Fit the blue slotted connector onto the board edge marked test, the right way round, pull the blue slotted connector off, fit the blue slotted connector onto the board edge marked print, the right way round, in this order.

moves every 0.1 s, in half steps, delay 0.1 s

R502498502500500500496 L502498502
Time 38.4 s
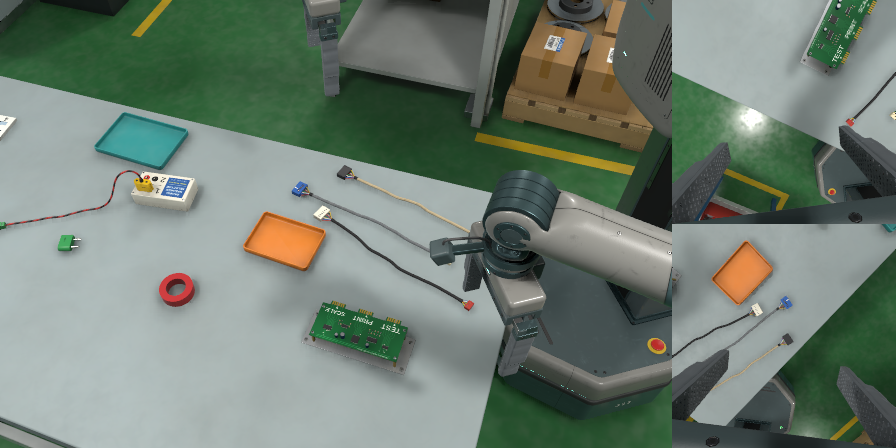C552 R486687482500600500478500597128e537632550 L544711364500600500478500598128e624655337

R500516500499506504500
R497544491498514510489
R494576487497526518500
R491596480496534524485
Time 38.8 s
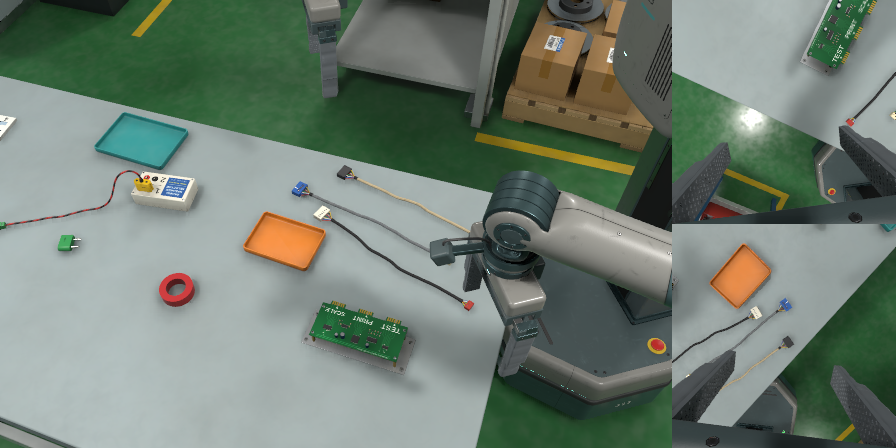C552 R486692481496600500484499599113e537634552 L544711364500600500478500598128e624655337

R489604480495538528500
R487606480497540530483
R487602482499542530500
R489600482501542531485e493522470
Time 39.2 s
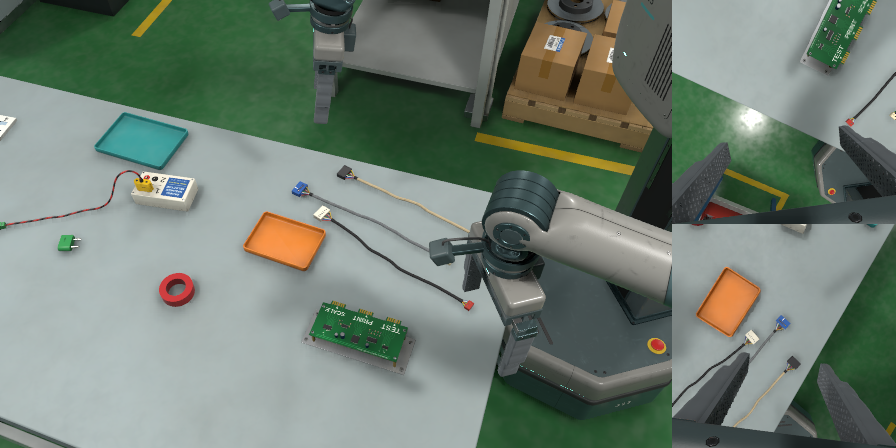C552 R483709478481598502505499600081e535638553 L544711364500600500478500598128e624655337

R488598484503542531500
R486596486503542531488
R486598488505542529500
R482600489507542530494
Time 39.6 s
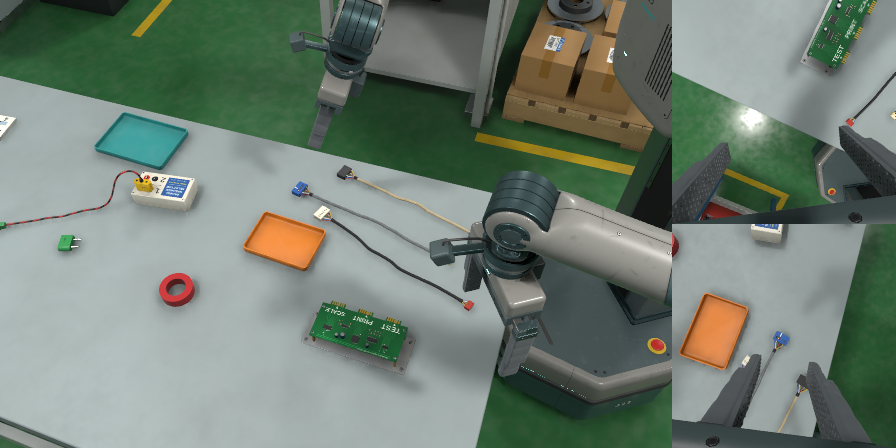C552 R481726475466593512531499595048e534641546 L544711364500600500478500598128e624655337

R481600491510542528500
R479598494510538528500
R478590498510534524500
R477580502509528520500
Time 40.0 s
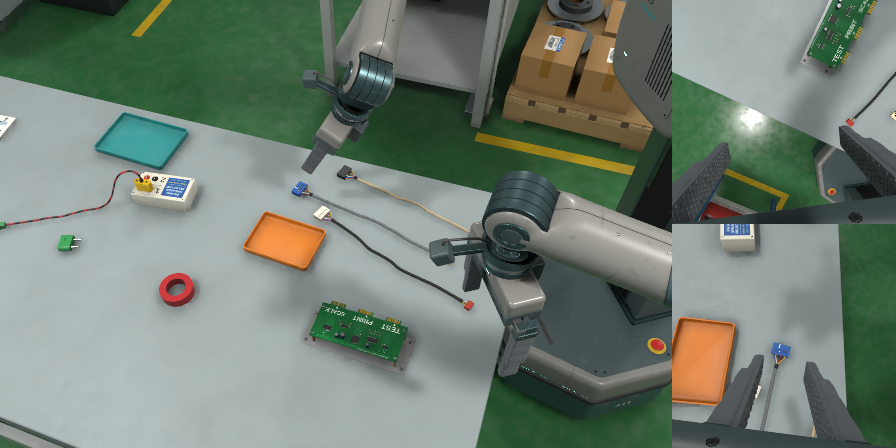C552 R477740474458588524548500588048e533650533 L544711364500600500478500598128e624655337

R479568507508520513500
R482556509505512509500
R486538510
R493520507
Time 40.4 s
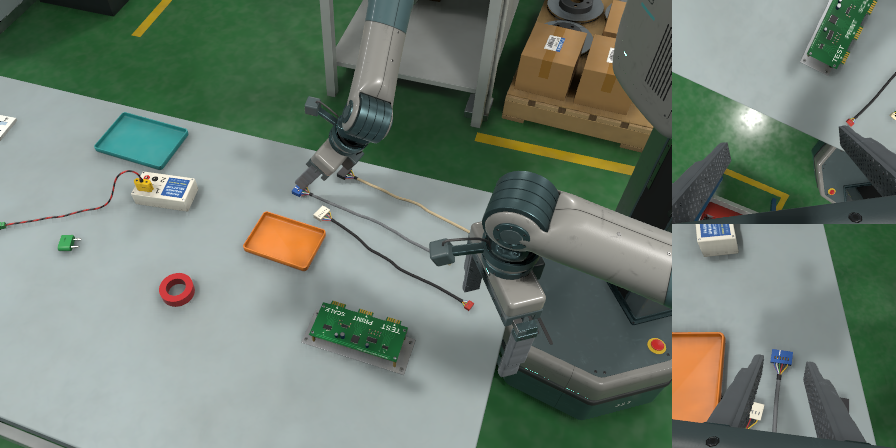C552 R474750474455584531556499583048e533658527 L544711364500600500478500598128e624655337

R497508506
hold
hold
hold
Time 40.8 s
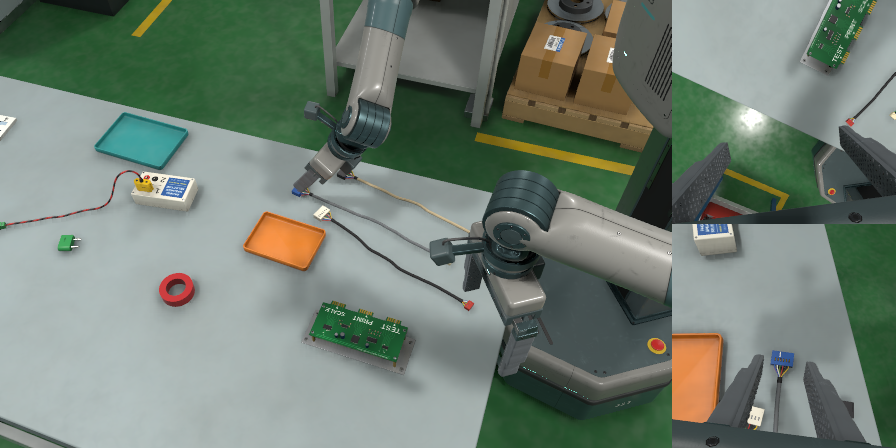C552 R474751475455584531556500583048e533658527 L544711364500600500478500598128e624655337

hold
hold
R503496505
hold
R503496507
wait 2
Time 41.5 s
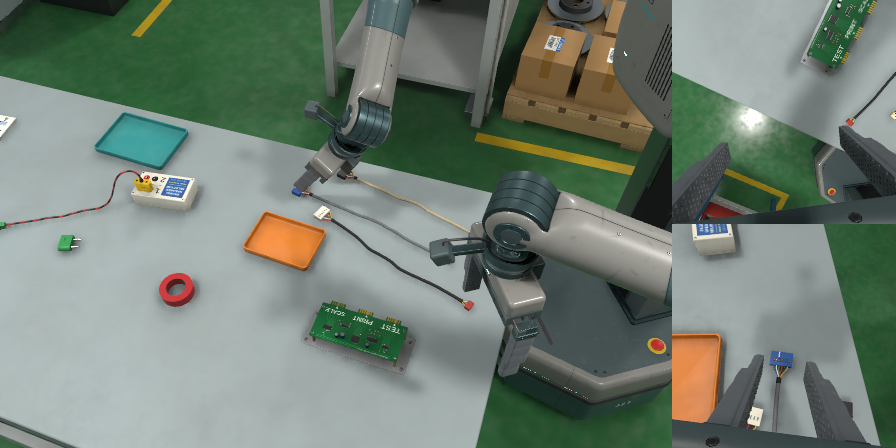C552 R474751475455584531556500583048e533658527 L544711364500600500478500598128e624655337

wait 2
R495510505
R489522508
R482534511
R480536511
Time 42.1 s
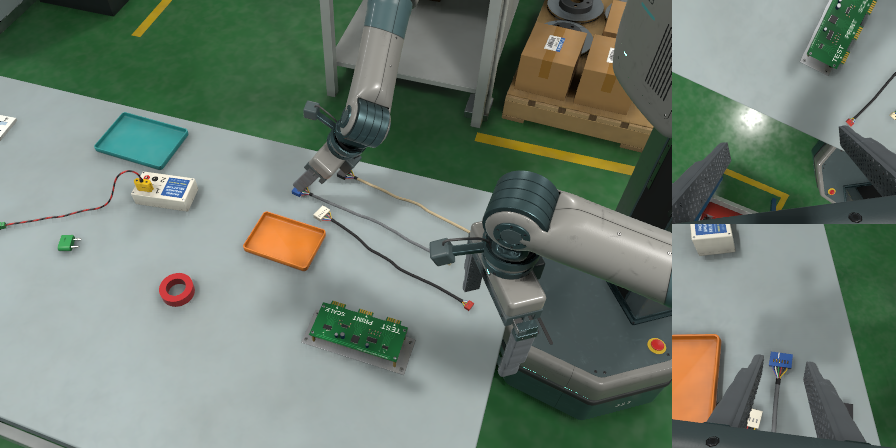C552 R473753476455584531556500583048e532660527 L544711364500600500478500598128e624655337

R482534511498498500500
R484530512
R486524512
R488520510
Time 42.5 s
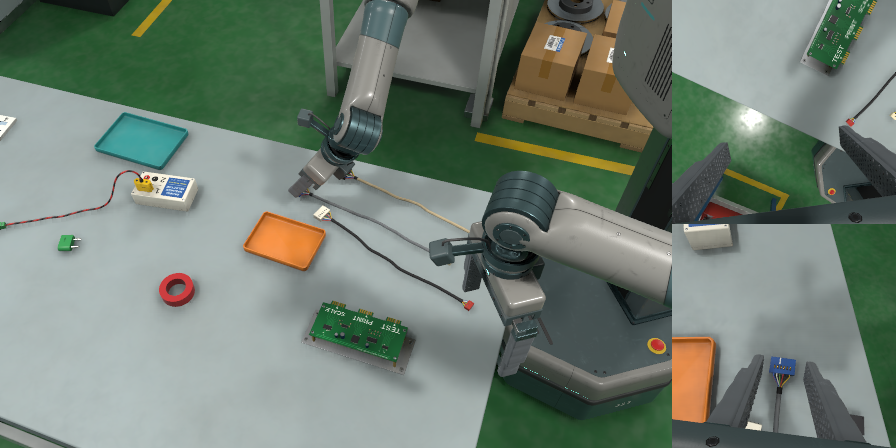C552 R470758477455584530555500583048e532664528 L544711364500600500478500598128e624655337

R492518509500500502500
R495514507
hold
hold
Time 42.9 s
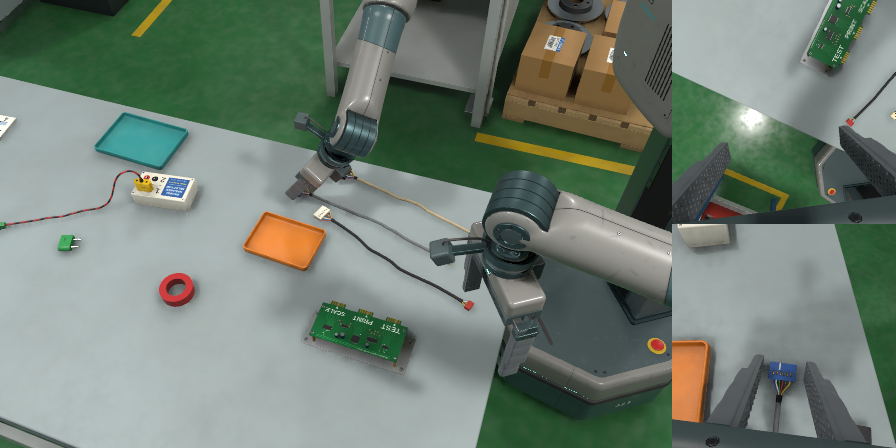C552 R468761478455584530555500583048e532666528 L544711364500600500478500598128e624655337

hold
R502498502500500500460
R502498502500500500460
R502498502500500500469
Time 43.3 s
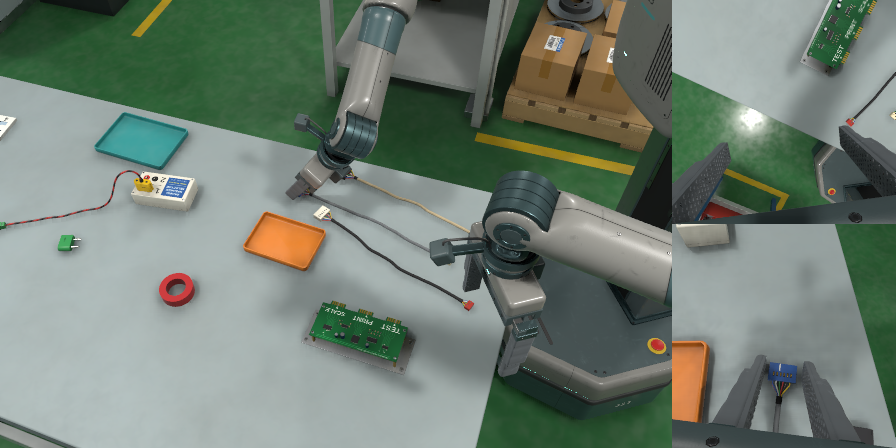C552 R468762478454584530555500583031e532667528 L544711364500600500478500598128e624655337

hold
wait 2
R506468501
R512438500e504458501
R525398498
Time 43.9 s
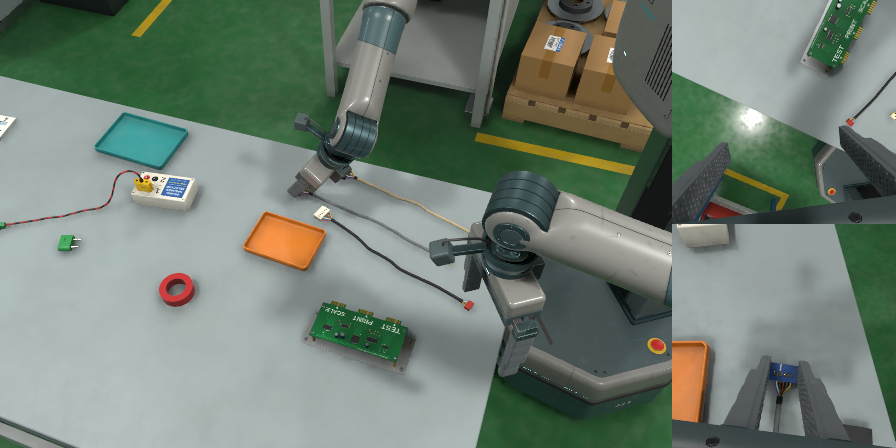C552 R468759478454584530555500583031e532664528 L544711364500600500478500598128e624655337

R541372497
R560350494
R575336490
R585330488
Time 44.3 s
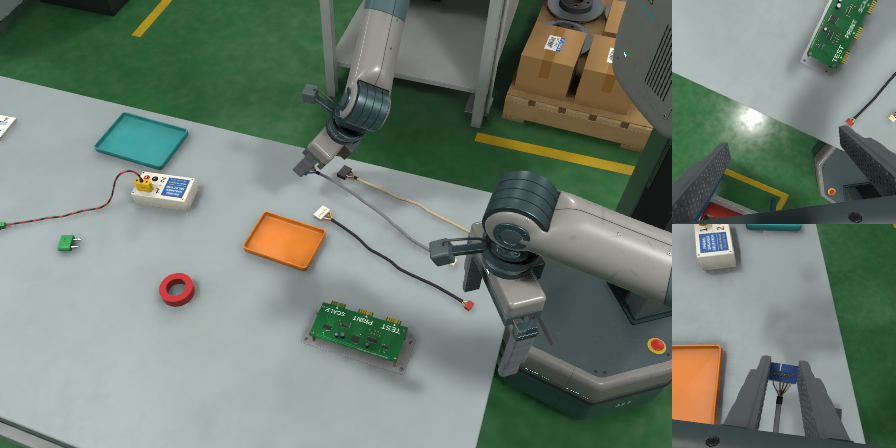C552 R476738477454584530555501584031e534648532 L544711364500600500478500598128e624655337

R591330487500500498500
R600334486500492498500
R606338485500482498500e544386525
R614344482500466498500
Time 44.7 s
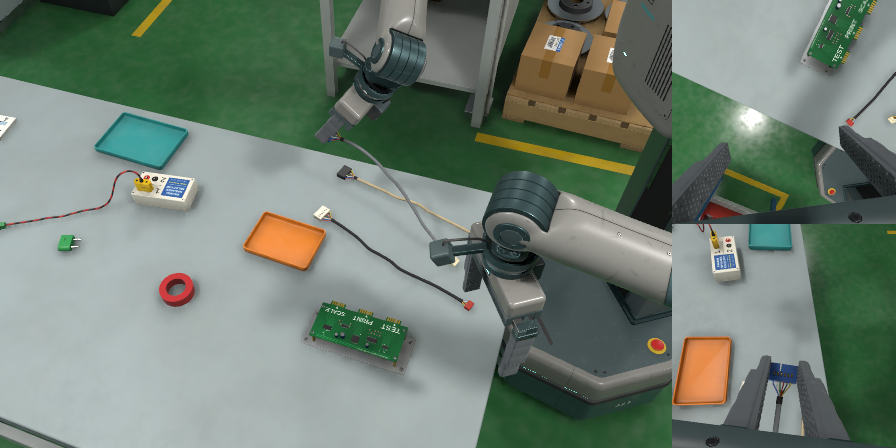C552 R490712474453584528552501585031e539630535 L544711364500600500478500598128e624655337

R625350482500452498500
R637364478502440498500
R648378475502432500500
R661402471500426500500
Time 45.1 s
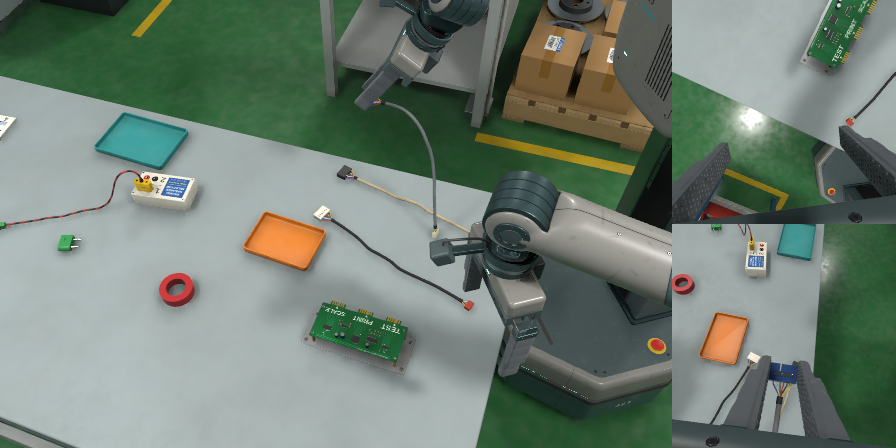C552 R510690470447584514526501597031e547614544 L544711364500600500478500598128e624655337

R668424463500422498500e539444545
R659456435500420498500e526466512
R635486403500418498500e510492477
R584522368500416498500e480532450
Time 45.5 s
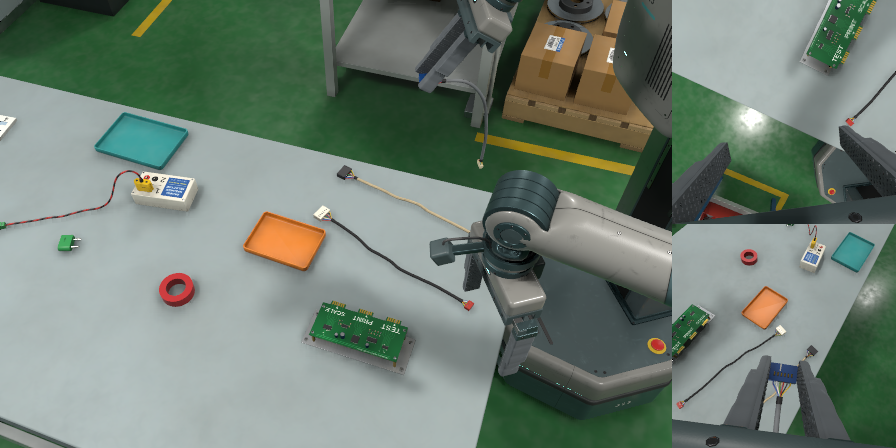C552 R533681461445583491485500599031e553606548 L544711364500600500478500598128e624655337

R531548345500416498500e457566438
R480568337500416498500e439598439
R449578338498416500500e434616445
R434590345496418499500 L501496504
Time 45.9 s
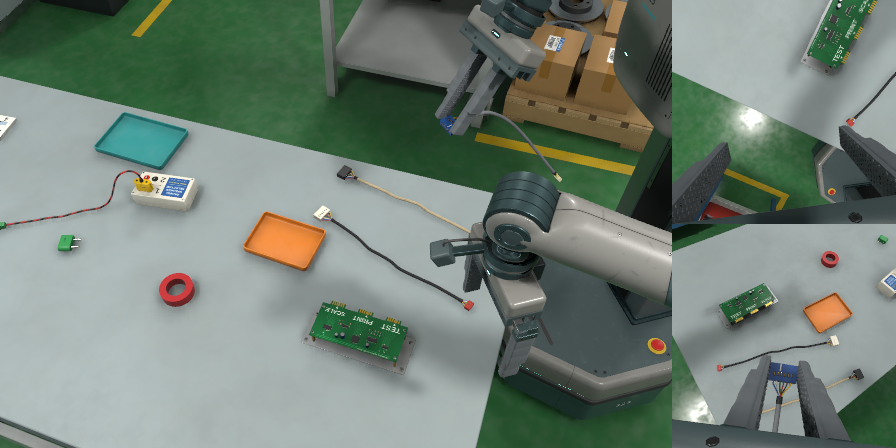C552 R535690437456585471444499583031e546617538 L544711364500600500478500598128e624655337

R430600355496422501500
R434618368496426501500
R440634383495432503500
R451650405495444503500
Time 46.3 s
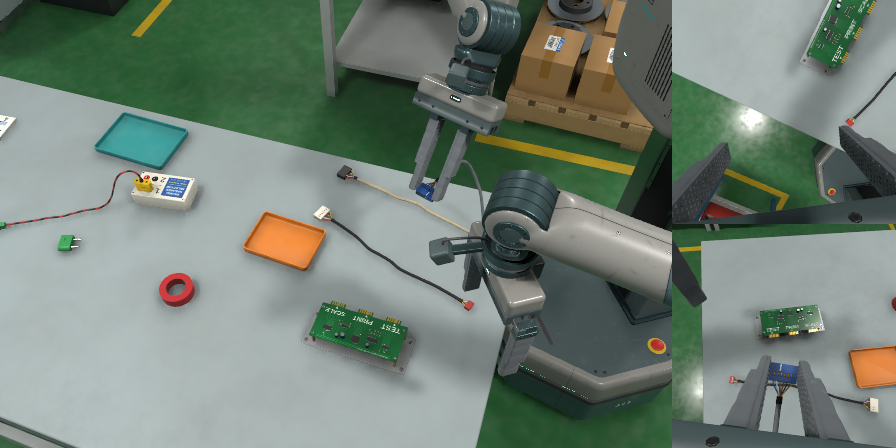C552 R524707415472585455416500554031e537638530 L544711364500600500478500598128e624655337

R461660427495458503500
R472658449498474502500
R479652464498486502500e493608458
R486636473e498594461
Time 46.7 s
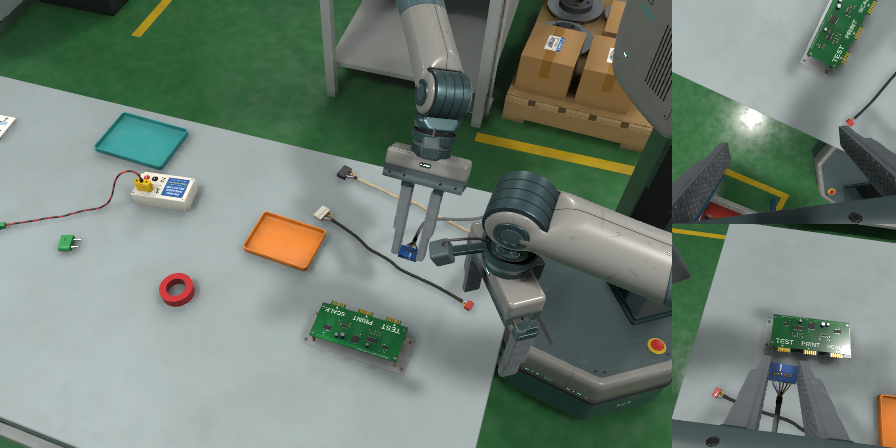C552 R518733405480584449407501537031e534658523 L544711364500600500478500598128e624655337

R489622478e502586464
R491602480e505572468
R491584482e507562469
R493564483
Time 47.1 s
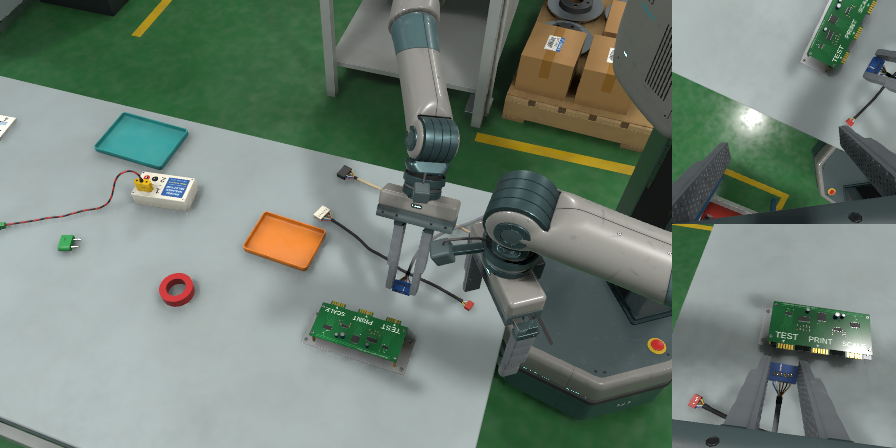C552 R517748401480584449407500536031e534669518 L544711364500600500478500598128e624655337

R494546485
R497528491
hold
hold
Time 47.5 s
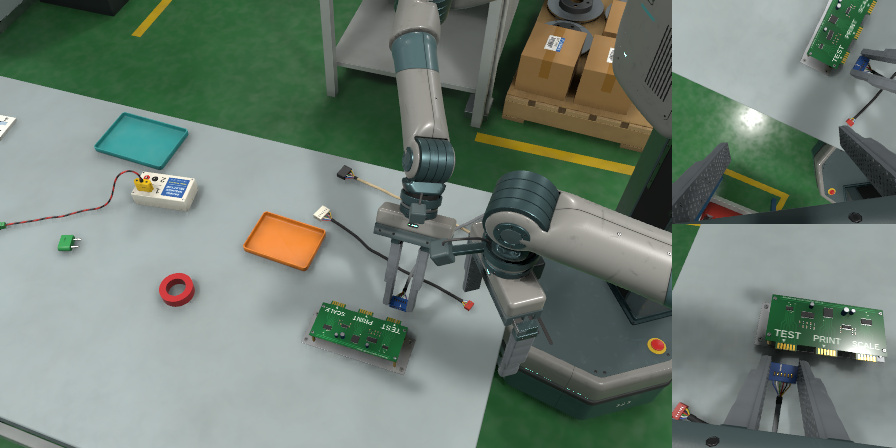C552 R516755399480584449407500536031e535674516 L544711364500600500478500598128e624655337

hold
R502498502
hold
hold
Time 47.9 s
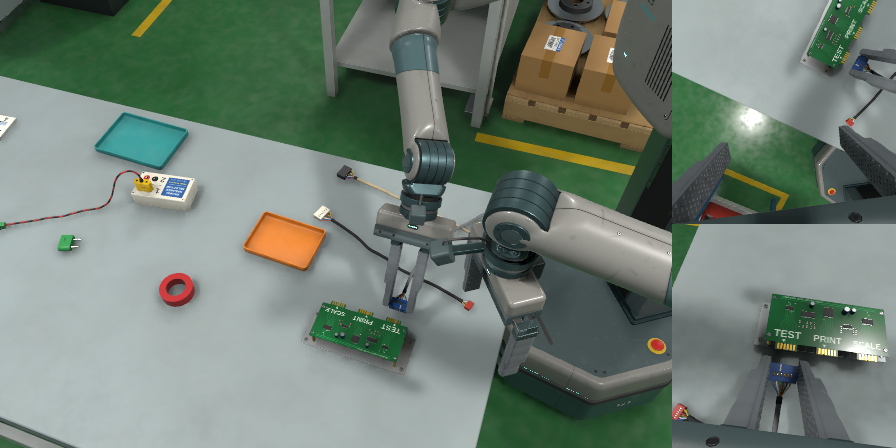C552 R516755399480584449407500536031e535674516 L544711364500600500478500598128e624655337

hold
R499498496
R498498489498498502500
R497498483
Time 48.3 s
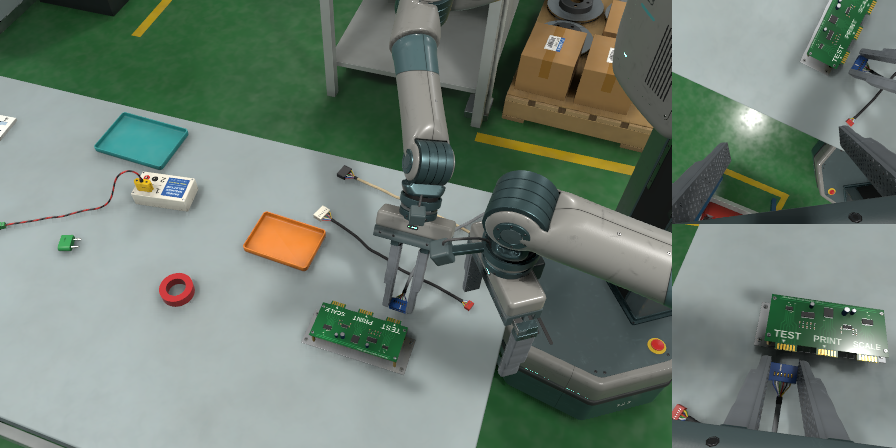C552 R515755399480584449407500536031e535674515 L544711364500600500478500598128e624655337

R495498483498498502500
R494498485
R498498488
R497498491
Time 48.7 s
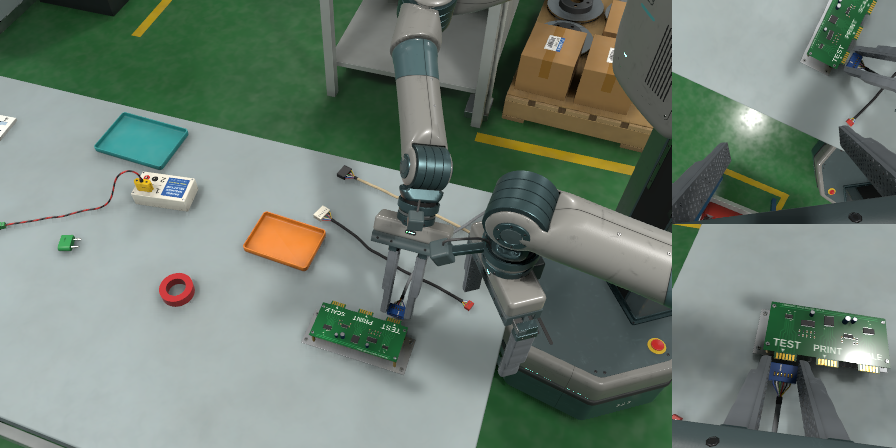C552 R514755396480583448406500535031e536675513 L544711364500600500478500598128e624655337

R499498494
R499498494
R499498494
R498496489
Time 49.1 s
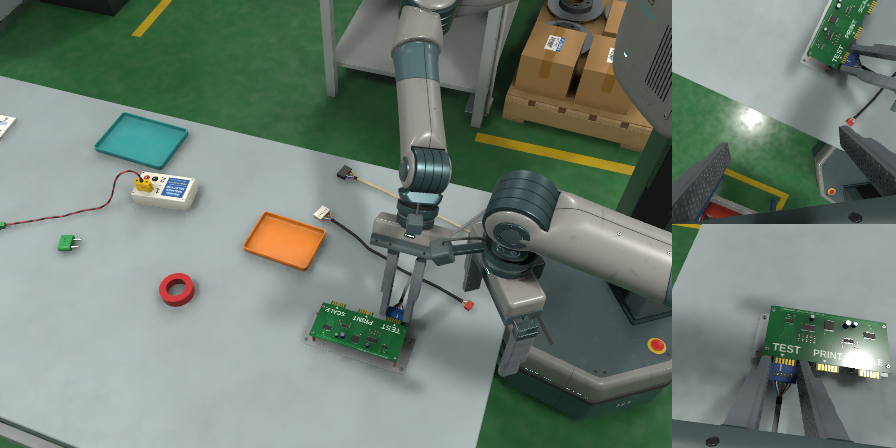C552 R514755395480583448406500535031e536676511 L544711364500600500478500598128e624655337

R496496487
R496498487
hold
hold
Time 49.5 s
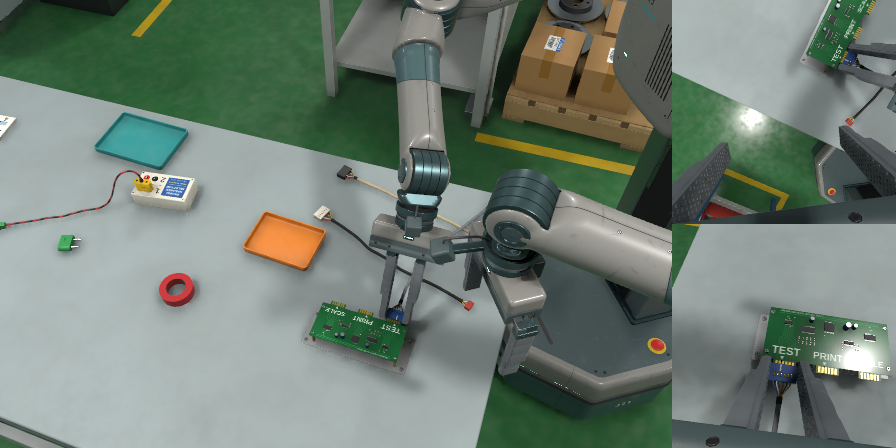C552 R514755394481584449406500535031e537676510 L544710364500600500478500598128e624655337

hold
R496498489
R494498485
R495498483
R494498485496500501500
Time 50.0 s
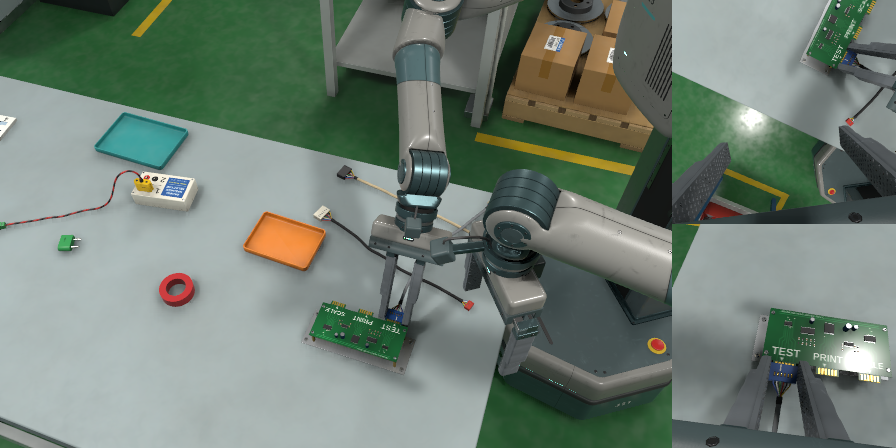C552 R513755393481584449406500535031e538677509 L544710364500600500478500598128e624655337

R496498485
R495498483
hold
hold
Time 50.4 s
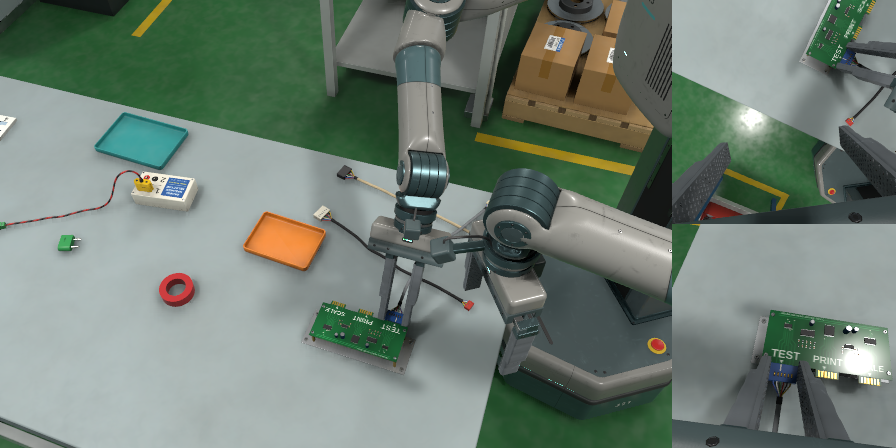C552 R513755393481584450406500535031e538677508 L544710365500600500478500598128e624655337

L500500500
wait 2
R498498489
R499498494
R500498498
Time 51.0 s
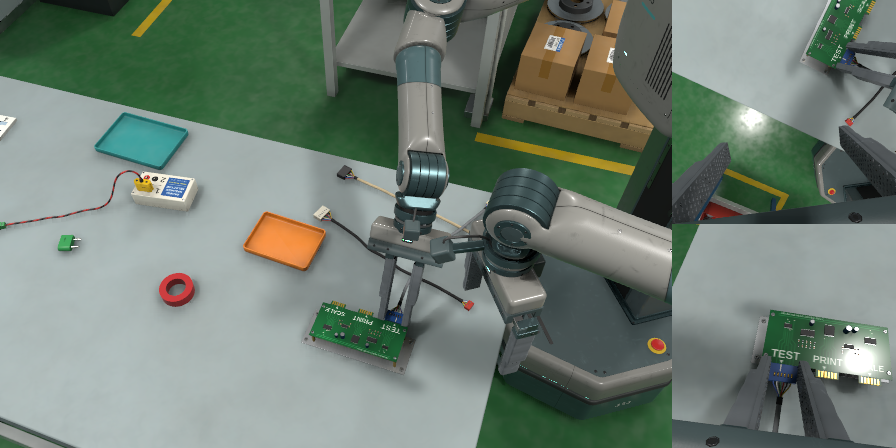C552 R513755393481584450406500535031e538677508 L544710364500600500478500598128e624656337

R502498500
R502498500
R502498500498500502512
L504496503
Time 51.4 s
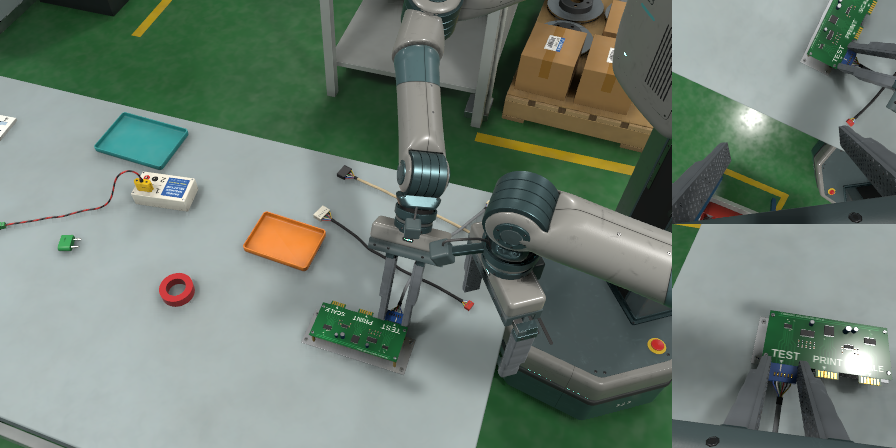C552 R513755393481583448406500535037e537677510 L544711364500600500478500597128e624655337

R502498500
hold
hold
hold
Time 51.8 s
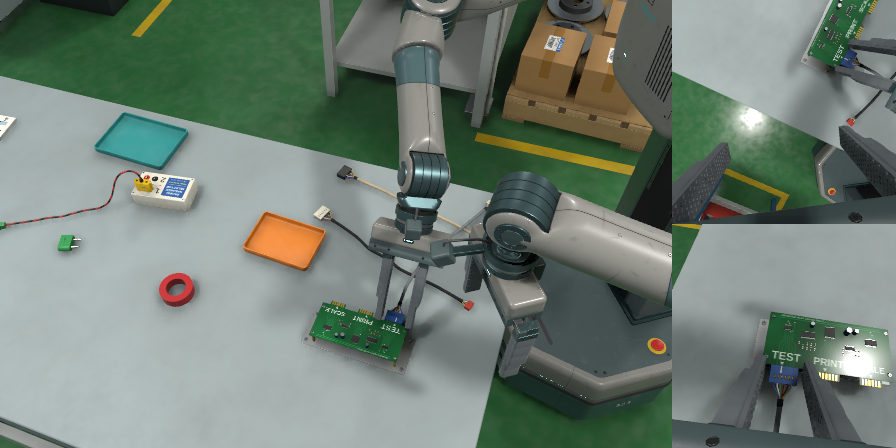C552 R513755392480583448406500535043e537677510 L544711364500600500478500598128e624655337

hold
hold
L502498502
hold
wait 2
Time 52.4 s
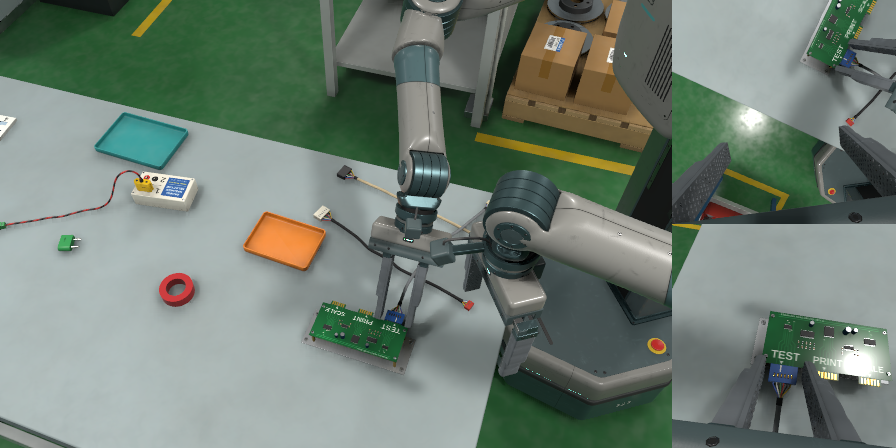C552 R513755393480583448406500535043e537677510 L544711364500600500478500598128e624655337

R501498504498500500460
R501498504498500500460
R501498504500500500462
hold
hold
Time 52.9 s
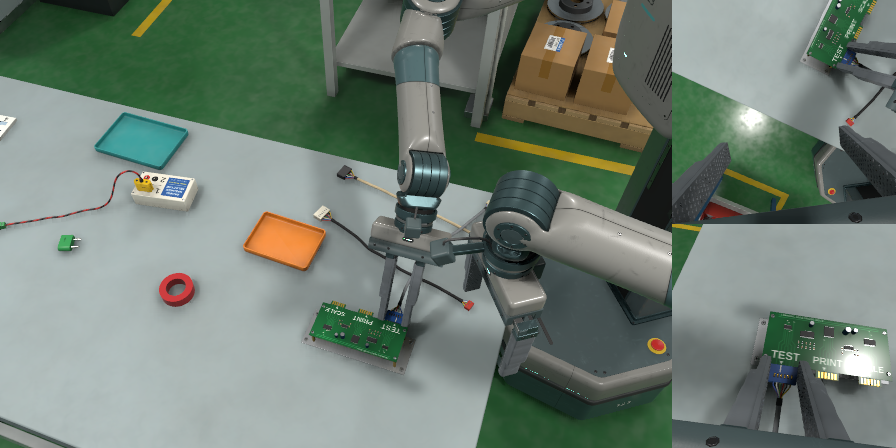C552 R513755393480583448406500535031e537677510 L544711364500600500478500598128e624655337

R503498507500500500500
R504498511
R508498515
R509498522
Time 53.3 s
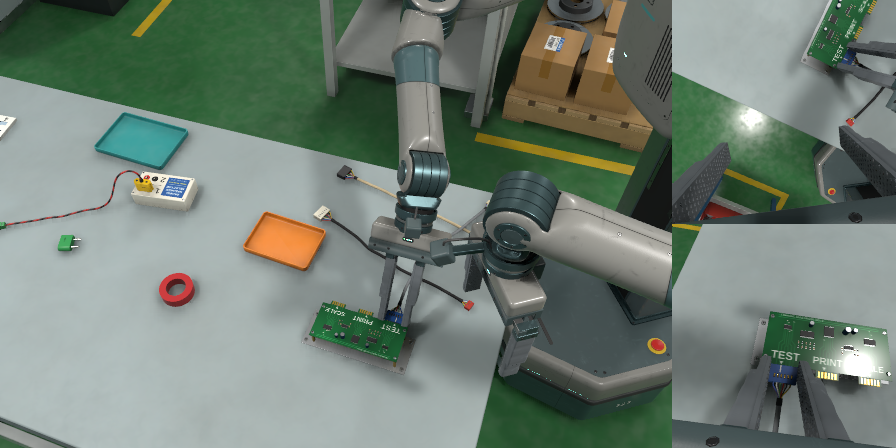C552 R513755393480583447406500535031e537677511 L544711364500600500478500598128e624655337

R512498528
R511498532
R502498535
R489496533
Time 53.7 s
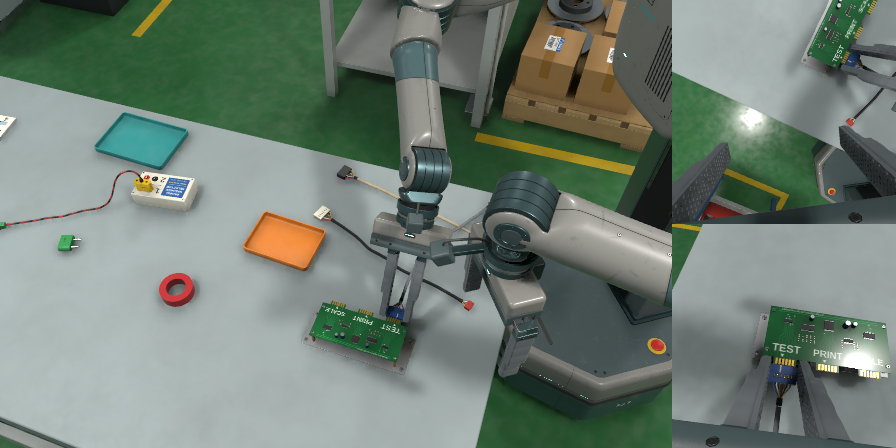C552 R514755397480583448406500535031e535676514 L544710365500600500478500598128e624655337

R472498532 L500500500
R458498532498500500500
R451498528
R452496521
